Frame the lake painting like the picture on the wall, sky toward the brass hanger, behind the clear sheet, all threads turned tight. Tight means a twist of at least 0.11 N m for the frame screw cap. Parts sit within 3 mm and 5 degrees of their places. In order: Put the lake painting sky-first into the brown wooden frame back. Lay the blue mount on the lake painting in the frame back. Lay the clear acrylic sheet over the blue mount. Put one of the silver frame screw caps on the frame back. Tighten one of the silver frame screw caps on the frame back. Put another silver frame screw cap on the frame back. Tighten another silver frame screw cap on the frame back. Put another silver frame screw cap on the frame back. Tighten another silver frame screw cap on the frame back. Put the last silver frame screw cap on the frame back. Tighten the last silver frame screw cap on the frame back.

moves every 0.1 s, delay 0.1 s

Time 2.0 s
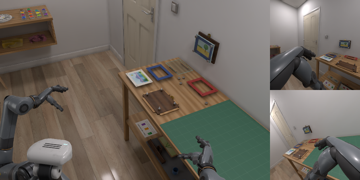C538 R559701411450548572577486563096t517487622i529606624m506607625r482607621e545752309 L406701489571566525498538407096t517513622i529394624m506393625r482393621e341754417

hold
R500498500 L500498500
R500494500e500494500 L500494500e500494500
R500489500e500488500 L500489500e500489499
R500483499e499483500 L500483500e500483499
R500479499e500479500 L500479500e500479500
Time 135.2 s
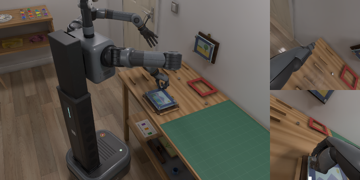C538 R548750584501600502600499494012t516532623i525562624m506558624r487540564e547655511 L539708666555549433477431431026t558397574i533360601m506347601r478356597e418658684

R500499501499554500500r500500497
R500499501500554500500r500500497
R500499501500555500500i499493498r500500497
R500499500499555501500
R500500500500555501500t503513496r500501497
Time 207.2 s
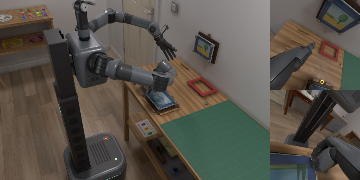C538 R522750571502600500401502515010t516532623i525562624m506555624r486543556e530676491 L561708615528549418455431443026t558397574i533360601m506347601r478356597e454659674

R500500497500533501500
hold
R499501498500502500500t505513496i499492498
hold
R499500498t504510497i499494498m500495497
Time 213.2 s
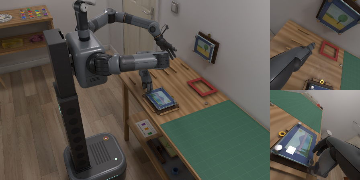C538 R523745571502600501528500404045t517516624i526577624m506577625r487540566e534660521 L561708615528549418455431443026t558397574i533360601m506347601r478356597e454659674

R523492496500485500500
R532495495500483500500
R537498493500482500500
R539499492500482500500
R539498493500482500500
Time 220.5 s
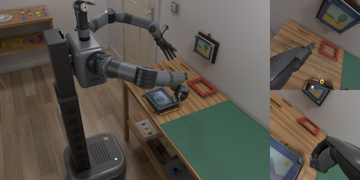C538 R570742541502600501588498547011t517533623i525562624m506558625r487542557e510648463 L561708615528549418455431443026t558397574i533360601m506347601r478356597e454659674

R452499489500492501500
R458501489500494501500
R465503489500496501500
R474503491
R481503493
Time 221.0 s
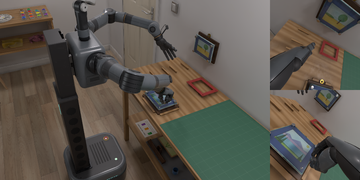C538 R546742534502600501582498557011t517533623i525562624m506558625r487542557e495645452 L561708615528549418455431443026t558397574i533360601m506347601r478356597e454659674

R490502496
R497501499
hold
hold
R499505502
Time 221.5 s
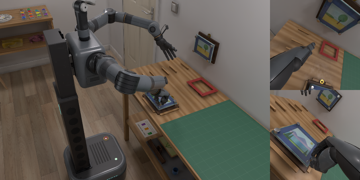C538 R541743533501600501582498558011t517533623i525562624m506558625r487542557e492645451 L561708615528549418455431443026t558397574i533360601m506347601r478356597e454659674

R498510504
R498510503
R500508501
R500507500
R500505500
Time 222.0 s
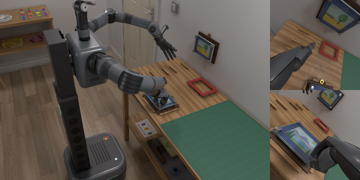C538 R541747534501600501582499558011t517533623i525562624m506558625r487542557e496646452 L561708615528549418455431443026t558397574i533360601m506347601r478356597e454659674

R500504500
R500504500
hold
hold
R500501500499509500500
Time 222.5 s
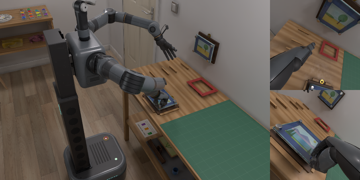C538 R541749534501600501582499558011t517532623i525561624m506558625r487542557e497647453 L561708615528549418455431443026t558397574i533360601m506347601r478356597e454659674

R500502500499521500500
R500501500500535500500e522504514
R500501501500546500500
R500501501500551499500
R500501501500552500500
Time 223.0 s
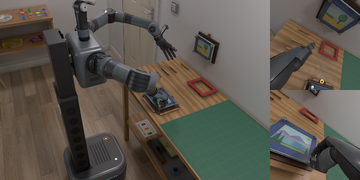C538 R541749534501600501599499514011t517532623i525561624m506558624r487542557e506649459 L561708615528549418455431443026t558397574i533360601m506347601r478356597e454659674

R500501501500552500500e537516538
R500501501499552500500
R500501502499552500500 L500500501
R500501502500552500500
R500501501500552500500 L500500499
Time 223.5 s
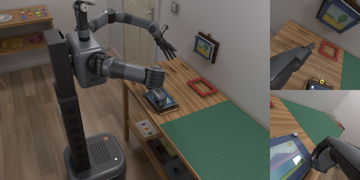C538 R540750534502600501567499426011t516532623i525561624m506558625r487542557e523658477 L561708615528549418455431443026t558397574i533360601m506347601r478356597e454659674

R501501501500552501500
R501501501500552501500e506514512 L500500500
R501501500501552500500
R501501500501552500500
R501501500501552500500
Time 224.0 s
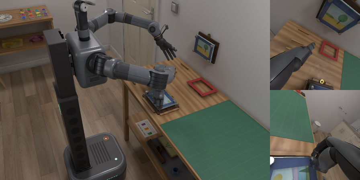C538 R541750534502600500478501403011t516532623i525561624m506558625r487542557e528666484 L561708615528549418455431443026t558397574i533360601m506347601r478356597e454659674

R501501500500552501500
R501501500501552501500
R501501500501553500500
R500501499501552500500e487498477
R500501499501552500500
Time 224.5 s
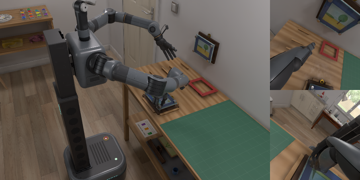C538 R541750534502600500407501463011t516532623i525561624m506558625r487542557e524671478 L561708615528549418455431443026t558397574i533360601m506347601r478356597e454659674

R500502499501553500500
R500501499501553500500
R500501499501552500500
R500501499501552500500
R500501499501552500500
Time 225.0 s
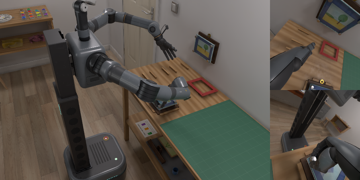C538 R541750534502600500417501556011t516532623i525561624m506558624r487542557e514667463 L561708615528549418455431443026t558397574i533360601m506347601r478356597e454659674

R500501499500552500500
R500501499500552500500
R499501499501552499500
R499501499501549499500
R499501499501531500500
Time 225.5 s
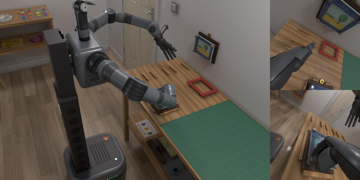C538 R541750534501600499498501600011t516532623i525561624m506558624r487542557e499655452 L561708615528549418455431443026t558397574i533360601m506347601r478356597e454659674

R500501500501511500500
R500501500
hold
Rt502512497i500494498m500495498r500501499
Rt501504499i500498499m500498499r500501500 L500500500
R500500500500499500500t500499500i500501500m500501500r500499500
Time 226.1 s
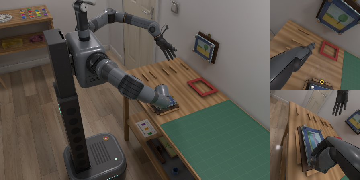C538 R541750534502600500525499597011t516532624i525561624m506558625r486542557e496652451 L561708615528549418455431443026t558397574i533360601m506347601r478356597e454659674

R500500500500492500500t500499500m500501500r500499501
R500501500500483500500t500498500i500502500m500502500
R500501500499468500500t500498500i500502500m500502500
R500500500499455500500t500495500i501506500m500508500r500500501
R500499500500450500500m500510500r500499505e526522516
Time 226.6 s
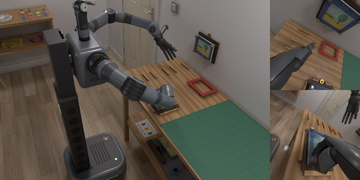C538 R541750534502600500489500599017t516529624i525564624m506561625r487542557e499655452 L561708615528549418455431443026t558397574i533360601m506347601r478356597e454659674

R501499500500449500500i500503500m500508500r500499505
R501499500499448500500t501499500m500502500r500499506
R501500501499448500500r500500505
R501500501499449500500r500500504
R500500501499449500500e526510531
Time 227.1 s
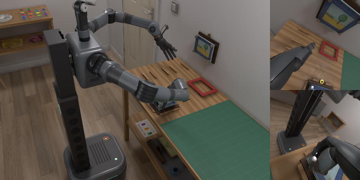C538 R541750534502600501412501548027t517525624i525568624m506568625r487540565e513667462 L561708615528549418455431443026t558397574i533360601m506347601r478356597e454659674

R500499500499448500500
R500499501499448499500
R500500501499448499500
R500500500499448499500
R500500500499448499500
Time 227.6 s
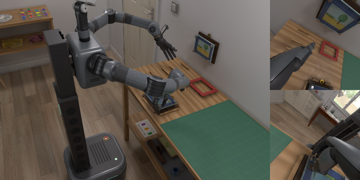C538 R541750534501600501411502454027t517525624i525568624m506568625r487540566e524670477 L561708615528549418455431443026t558397574i533360601m506347601r478356597e454659674

R500500501499448499500
R500499501499449499500e506488512
R500499500499448499500
R500500500500448499500
R499500500500449500500
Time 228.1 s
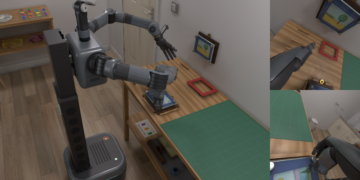C538 R541750534502600501488501401027t517525624i525568624m506568625r487540566e527666484 L561708615528549418455431443026t558397574i533360601m506347601r478356597e454659674

R499499500499449500500
R499500500499449500500
R499500500500449500500
R500500500500448500500
R500499499500449500500e475480468
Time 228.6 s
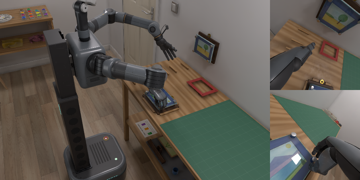C538 R541750535501600501575500434027t517525624i525568624m506568625r487540566e523658476 L561708615528549418455431443026t558397574i533360601m506347601r478356597e454659674

R499500499500449500500
R499500499500449500500
R499500499500449500500
R500500499500453500500
R500500499501457501500
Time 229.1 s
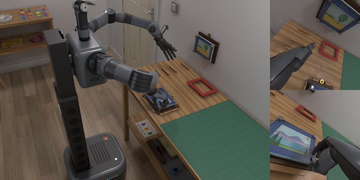C538 R540750534501600499597499524027t517525624i525568624m506568625r487540566e506649459 L561708615528549418455431443026t558397574i533360601m506347601r478356597e454659674

R501500499501468501500 L500500501
R503499500501485500500
hold
R501500500501500500500
R500500499
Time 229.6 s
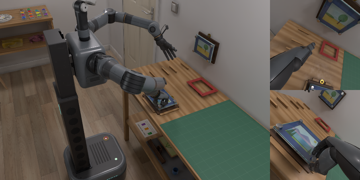C538 R541750534501600500581499558027t517525624i525568624m506568625r487540566e498647454 L561708615528549418455431443026t558397574i533360601m506347601r478356597e454659674

L500499499
hold
hold
R500500500500501500500t500503500i500498500m500497500
Rt500505500i500496500m500495500
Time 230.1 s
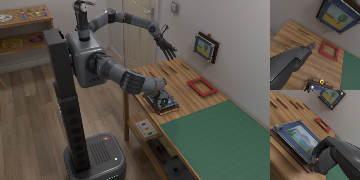C538 R541750534501600501581498558027t517525624i525568624m506568625r487540566e497647453 L561708615528549418455431443026t558397574i533360601m506347601r478356597e454659674

R500500500500501500500t500505500m500495500
R500500500t500505500i500496500m500495500 L500500500
R500500500500503500500t500505500i500496500m500495500
R500500500500505500500t500499500i500496500m500495500
R500500500500509500500i500496500m500495500
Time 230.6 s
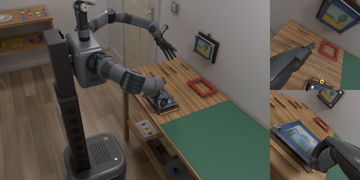C538 R541750534501600501584498555015t517530624i525563625m506560625r487540566e498647453 L561708615528549418455431443026t558397574i533360601m506347601r478356597e454659674

R500500501500513500500i500501500m500494500
R500500501500521500500t500508498i500498499m500498498
R499500500500530500500t501515496i500495498m500496497r500500497
R499500501500541500500t502520495i499493498m500494496e532508523
R500500501500549500500t503517495r500500497
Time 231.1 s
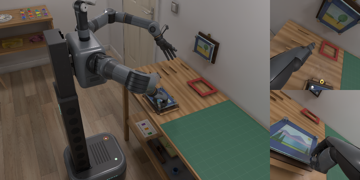C538 R541750534501600501598499518012t516532623i525561624m506558624r487541565e503649456 L561708614528549418455431443026t558397574i533360601m506347601r478356597e454659674

R501500501499552500500i499492498r500500497
R501500502499553500500r500500497 L500501501
R501500502499554500500r500500497e532518540
R501500501500554500500
R501500501500553500500r500501497
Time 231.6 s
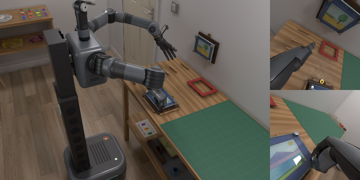C538 R541750534501600501570500428011t516532623i525561625m506558624r487541560e522657475 L561708615528549418455431443026t558397574i533360601m506347601r478356597e454659674

R501500501500553500500
R501500500500554501500
R501500500500554501500i499492497r500501498
R501500500500554500500
R501500500500554500500
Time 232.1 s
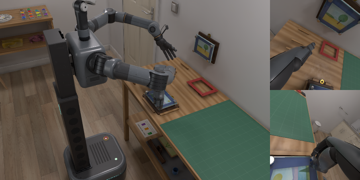C538 R541750534502600500478501402011t516532623i525561625m506558624r487542557e527666484 L561708615528549418455431443026t558397574i533360601m506347601r478356597e454658674

R500500500501554500500e496507492
R500500499501553500500
R500500499501554500500
R500500499501554500500
R500500499501554500500
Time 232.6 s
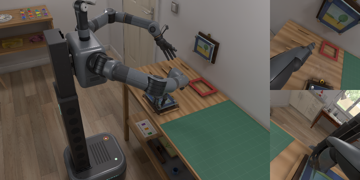C538 R541750534502600499406502466011t516532623i525561624m506558624r486542557e525671479 L561708615528549418455431443026t558397574i533360601m506347601r478356597e454659674

R500500499501554500500
R500500499501554500500
R500500499502554500500
R499499499502554500500
R499499499501554500500
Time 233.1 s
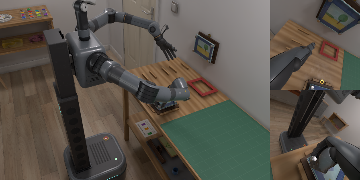C538 R541750534501600500420501560011t516532623i525561624m506558624r486542557e514668464 L561708615528549418455431443026t558397574i533360601m506347601r478356597e454659674

R500500499501554499500
R500500500501554499500
R500500500501554499500
R500500500501550500500
R500499501501531500500t504516495m500495498r500501500 L500500501
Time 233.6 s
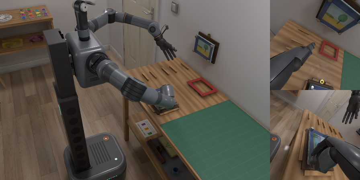C538 R541750534501600500507500600011t516532623i525561624m506558624r486542557e499656452 L561708614528549418455431443026t558397574i533360601m506347601r478356597e454659674

R500499501501512499500
Rt504513496m500496498
Rt503512497i499493498m500497499
Rt502509498i500495499
R500499501t500503500i500498500m500499500
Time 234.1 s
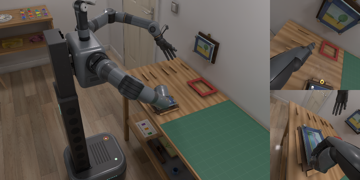C538 R541750534502600501525499597011t517532624i525561624m506557624r486543556e496652451 L561708615528549418455431443026t558397574i533360601m506347601r478356597e454659674

R499499501499498500500t499500500i500501500m500501500
R499499500499492500500t500499500m500502500
R500499500500483500500t500499499i500502499m500502499 L500500499
R500500500500468500500t500498500i500503500m500503500
R500500500500455500500t500495499i501506500m500508500r500499501e521518511
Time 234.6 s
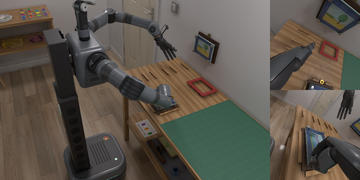C538 R540750534502600500507500600016t517529624i525563624m506560624r486543556e497653451 L561708615528549418455431443026t558397574i533360601m506347601r478356597e454659674

R501500500500450501500i500505500m500509500r500499505
R501499500499448500500t500498500i500502500m500506500 L501500501
R500500500499448500500r500499505
R500500500499448500500r500499505
R500500500499448500500
